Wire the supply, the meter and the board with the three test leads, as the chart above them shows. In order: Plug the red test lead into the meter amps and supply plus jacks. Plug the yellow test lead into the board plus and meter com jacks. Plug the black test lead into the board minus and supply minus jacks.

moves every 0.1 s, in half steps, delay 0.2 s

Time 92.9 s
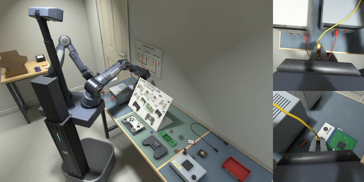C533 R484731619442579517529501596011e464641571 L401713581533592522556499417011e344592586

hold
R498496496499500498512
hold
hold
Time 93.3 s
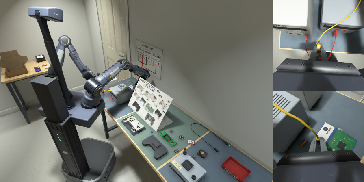C533 R484731619442580517529501596011e464640572 L401713581533592522556500417011e344592586

hold
hold
hold
R500496500
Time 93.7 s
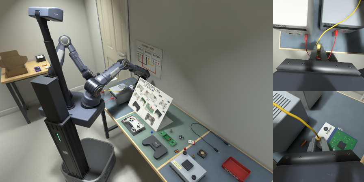C533 R484731618442580517529501596023e464640571 L401713580533592522556500417011e344592586

R502494499
R508484494
R517470493
R517448493
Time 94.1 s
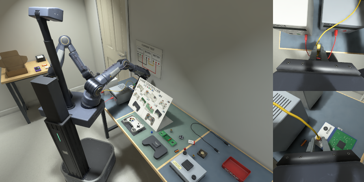C533 R485730618442580516529501596023e464639571 L401713581533592522556500417011e344592586

R512424493 L499500498
R497404488498498501500 L504506498
R474400481496494500500e471426493 L511514495
R453408472494490501500e455420496 L519524494502500499500
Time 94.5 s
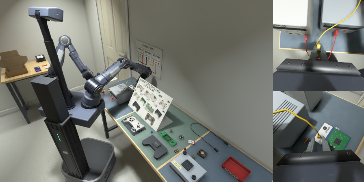C533 R488718617442580517529501596023e464631568 L401713580533592522556500417011e345593586

R435422465492488501500 L526530495
R431444462492488501500 L528532494
R435470465494490501500 L524528496
R444496472496494500500 L521522498
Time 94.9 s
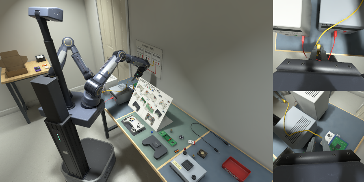C533 R476699610441580508521506598023e454613566 L407720579533592522556500417011e353599588

R453514477497496499500 L516518497
R458522479 L513514499
R458524479 L513514499
R459522481e481494506 L513514499
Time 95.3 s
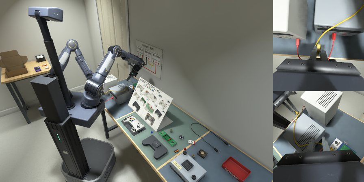C533 R466701605441581504518508598023e448607565 L411724579533592522556500417011e358603590

R459524481 L514516496
R464526483 L514516498
R470526487500498500500 L519518498
R481524491 L519520498
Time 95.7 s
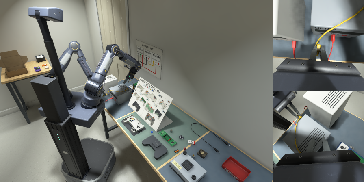C533 R459705601441581504518508598023e445605565 L414727579533592522556500417011e361607590

R489520496 L514516498
R495516498 L508510499
R497512499
R497510499 L499500498
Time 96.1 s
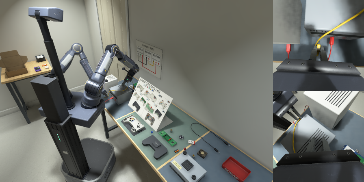C533 R455711600441581504517508598023e445607567 L418731579533592522556500417011e365611590

R497508499
hold
R497504499
hold
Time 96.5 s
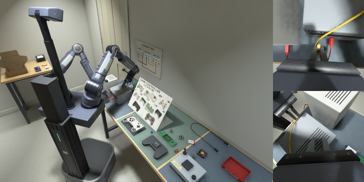C533 R455712600441581504517508598023e446608567 L418731579533592522556500417011e365611590

hold
hold
hold
L498498501
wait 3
L498498501
L501496502501498497500
L503496503
L505496502
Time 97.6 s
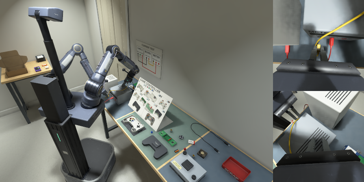C533 R455712600441580504517508598023e446608567 L418731579533592523556500417011e365611590

L505498502
L503500503
L503502503
L504502505
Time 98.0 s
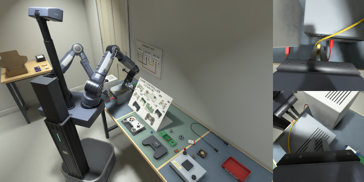C533 R455712600441580504517508598023e446608567 L420731580534591523557500418011e365611590

L503502503
L503502503
L503502503
L503502503
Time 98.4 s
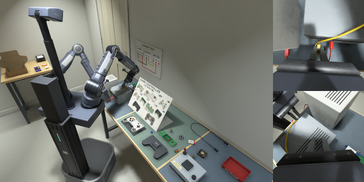C533 R455712600441580504517508598023e446608567 L421732581534591523557500418011e366612590

L504502505
R497498499500500500500 L497500499
hold
hold
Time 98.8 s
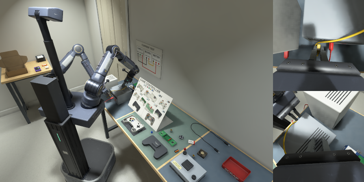C533 R455712600441580504517508598023e446608567 L422732581534591523556500417011e366612591

hold
hold
hold
R497510499 L495498498
R497518499
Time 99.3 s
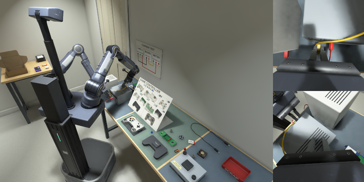C533 R455712600441580504517508598023e446608567 L421732581534591523557500418011e366612591

R497520499
L498500501
hold
hold
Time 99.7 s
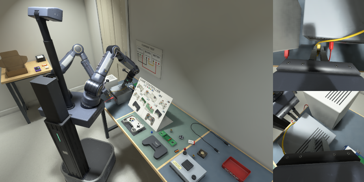C533 R455713600440580505517507598022e447608567 L421732581534591523557500418011e366612591

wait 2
L500498500
L505498502
L509498507
L511500510
L511500510
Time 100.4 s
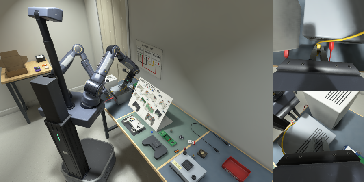C533 R455713600440580505517507598022e447608567 L421732581534591523557500418011e366612590

L510500509
L511500510
L514500511
L514500513
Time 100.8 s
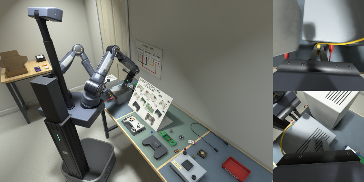C533 R455713600440580505517507598022e447608567 L423732582533592522557500418011e366613590

L514500511
L514498511
L514498513
L517498514
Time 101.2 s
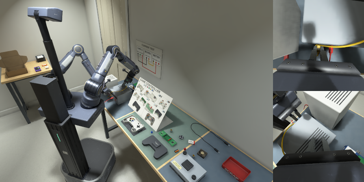C533 R455713600440580505517506598022e447608567 L424732583533592522556500417011e367613590

L518498516
L520500515
R497520499
hold
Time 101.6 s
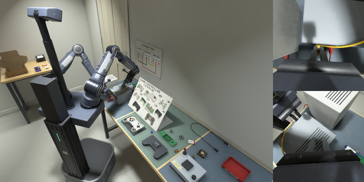C533 R455713600441580505517506598022e447608567 L424732583532592522557500417011e367613590

hold
L503500503502500499500
L505500507503500497500
hold
hold
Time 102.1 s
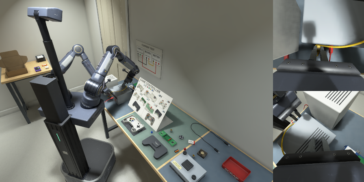C533 R455713600440580505517507598022e447608567 L424732583533592522556500417011e367613590

hold
L503498503
L498498501
hold
hold
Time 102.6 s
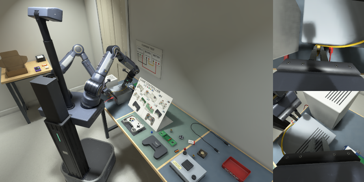C533 R455713600440580505517507598022e447608567 L424732583533592522556500417011e366613590

L498498501500498500512
hold
hold
hold
